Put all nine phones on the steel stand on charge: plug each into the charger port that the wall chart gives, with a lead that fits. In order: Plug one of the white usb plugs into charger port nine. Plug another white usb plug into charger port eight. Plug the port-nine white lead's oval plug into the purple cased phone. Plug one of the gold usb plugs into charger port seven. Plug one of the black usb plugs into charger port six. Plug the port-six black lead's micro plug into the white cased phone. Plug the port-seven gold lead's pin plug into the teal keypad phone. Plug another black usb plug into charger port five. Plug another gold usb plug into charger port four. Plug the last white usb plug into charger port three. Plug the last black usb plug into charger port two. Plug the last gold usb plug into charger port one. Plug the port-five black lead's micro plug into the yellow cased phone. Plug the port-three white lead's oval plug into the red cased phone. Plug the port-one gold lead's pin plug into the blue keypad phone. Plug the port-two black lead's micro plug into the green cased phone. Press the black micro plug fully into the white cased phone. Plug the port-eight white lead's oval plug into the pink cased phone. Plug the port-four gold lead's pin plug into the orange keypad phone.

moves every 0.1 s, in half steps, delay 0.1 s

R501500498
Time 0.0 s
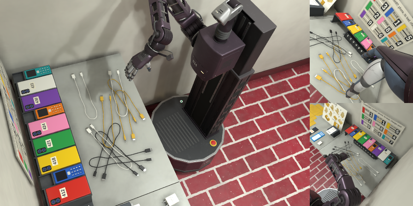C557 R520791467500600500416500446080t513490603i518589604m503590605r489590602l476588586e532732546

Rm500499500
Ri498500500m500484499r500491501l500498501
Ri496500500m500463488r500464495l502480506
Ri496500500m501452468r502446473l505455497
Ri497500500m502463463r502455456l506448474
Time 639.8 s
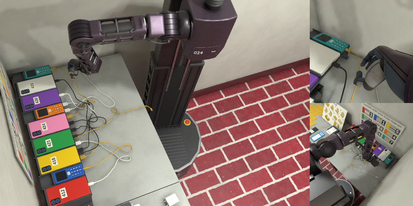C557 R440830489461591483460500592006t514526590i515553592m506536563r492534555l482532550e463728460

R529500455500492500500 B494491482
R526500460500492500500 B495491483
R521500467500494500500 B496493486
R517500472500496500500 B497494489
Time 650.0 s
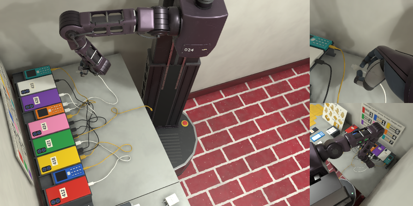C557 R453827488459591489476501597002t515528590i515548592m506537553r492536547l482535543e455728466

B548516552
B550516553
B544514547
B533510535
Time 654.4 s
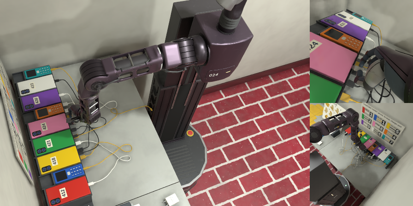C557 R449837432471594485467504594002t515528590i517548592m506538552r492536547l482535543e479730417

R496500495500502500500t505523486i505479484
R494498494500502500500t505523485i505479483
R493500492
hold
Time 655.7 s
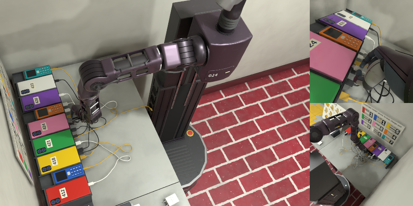C557 R450838432471594485467505594002t517528591i515547592m506537553r492536547l482535543e479730417

hold
hold
Ri501494497
hold
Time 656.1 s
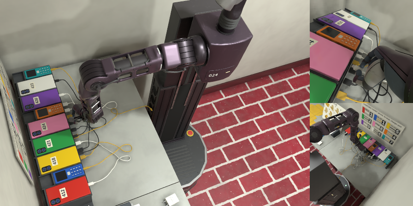C557 R452838433471594485467505594002t517528591i515547592m506538552r492536547l482535543e479730417

R504498500502498501500
R502498501503494504500
R502498501501488507500
R502498501500486509500
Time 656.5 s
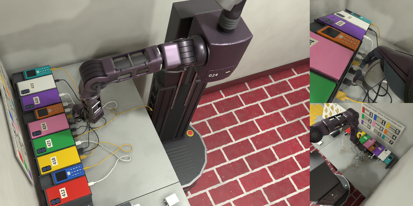C557 R452838433470594485465504594002t517528591i515547592m506538552r492536547l482535543e479730417

R502498501500484509500
R500500500501488507500
R501500498502492505500
hold
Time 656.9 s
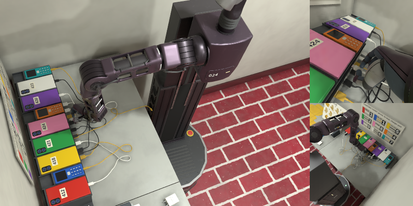C557 R451837433466592482456501590002t517528591i515547592m506538552r492536547l482535543e479732418

R503498499499498502500t499506497
hold
hold
hold
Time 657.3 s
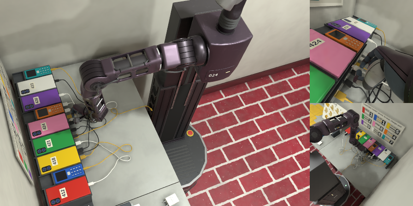C557 R451838433465592481454501589002t516528591i515547592m506538552r492536547l482535543e479732419

R497498496497502505500
R494498494493502508500
R494498494
R495498497
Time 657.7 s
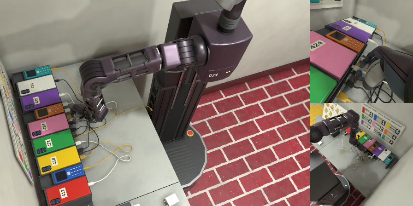C557 R450837432463591480455502589002t516528591i515547592m506538552r492536547l482535543e478733419

R495498497499500502500
R497498498
R497498498
R497500496500502500500
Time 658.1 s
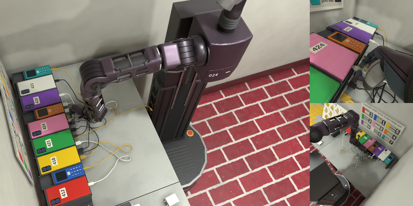C557 R449837432462590479455502589002t516528591i515547592m506538552r492536547l482535543e478733419

R497500496t501508497i502493496
Rt501509496i502491495m500500501
Rt502510495i502490494
Rt502511495i501489493
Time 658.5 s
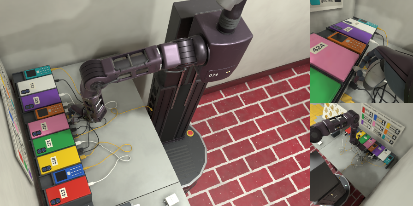C557 R448837432462590479456502590002t515528590i516548592m506538552r492536547l482535543e478733419

Rt502512494i501488492
Rt503519489i502482487
R497500494500502500500t504522486i503479483
R495500493500504500500t504523485i503479482
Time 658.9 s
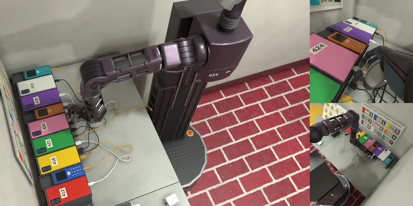C557 R448837432462590479456502590002t514528590i517548592m506538553r492536547l482535543e478733419

R493498492500506500500i504478482
R491498491t506523484
R490500490500504500500
R490500490
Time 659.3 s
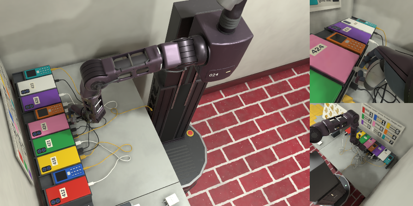C557 R448837432461590480459502591002t512529590i516548592m506538553r492536547l482535543e479733419

R491500491499502502500
hold
R495500493
hold
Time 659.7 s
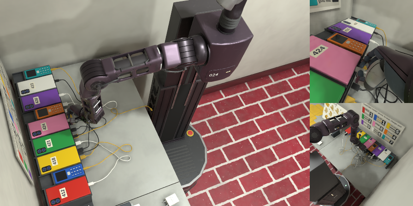C557 R447837431461590481461502592001t513529590i516548593m506538553r492536547l482535543e479733419

hold
R499500497t504513494i502487492
R503498499t500500499i500499500
Rt500498500i500502500
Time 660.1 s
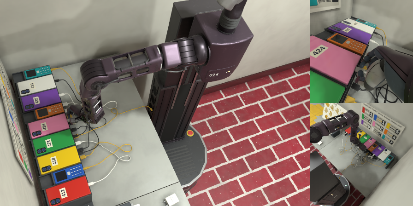C557 R447837431461590481461503592001t513529591i516548593m506538553r492536547l482535543e479733419

R503498499t499495500i499505500
Rt500491501i499510499m500499502r500500501l500500501
Rt501493500m500499505r500497503l500498504
R508496502t501497500i499505499r500498505l500499503
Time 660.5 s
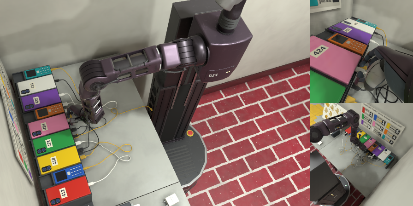C557 R447837431461590481460502592008t512524591i515553592m506538553r492536547l482535543e479732418

R513492505503500499500t501500500i499501500m500500505r500499503l501498505
R522486510t501501500m500500504r500500502l500500503
R533482514m500499504r500501503l500500501
R548478520503500499500l500500501
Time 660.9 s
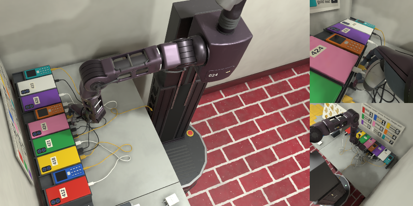C557 R449836432461590482460502592013t514521591i514557592m506537559r492534551l482533548e479731418

R560474524r500500503
R555476524503500499500
R541482516l500500501
R523490508502500501500
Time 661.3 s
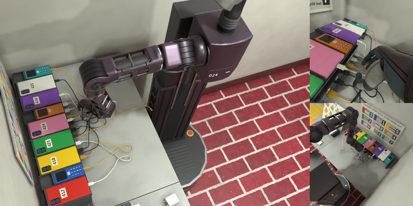C557 R459831437461591483460501592012t514522591i514557592m506536562r492534554l482533549e479728416

Rr500500501
Rl501500501
R503500499
hold
B499503500
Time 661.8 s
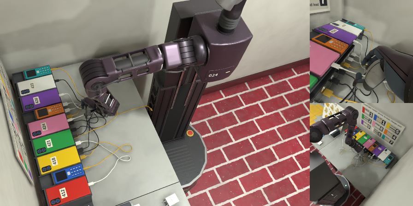C557 R462830438461591483460500592012t514522591i514557592m506536562r492534556l482533550e479727415

Rl500499500 B495511500
B489523499
B484534498
B479544497
